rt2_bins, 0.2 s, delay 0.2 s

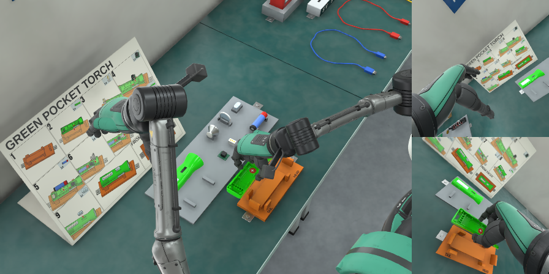R 460 -4 84, 0 0 -100, 99 12 0, 22, tips 15 20 124, 15 69 125, 7 45 63, -10 43 56, -22 42 51. L 548 257 374, 0 0 -100, -100 0 0, 96, tips 15 12 123, 21 -106 124, 4 -106 125, -12 -107 122, -28 -104 102. Camera 47 624 1157, 41 -47 -79, -75 -66 1

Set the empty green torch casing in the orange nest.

0 121 121 124 128 128 128 237 128 128 128 128 128 128 128 128 128 128 128 128 128 128 128 128 128 128 128 128 128 0 128 128 128 128 128 128 128 128 128 128 128 128 128 128 128
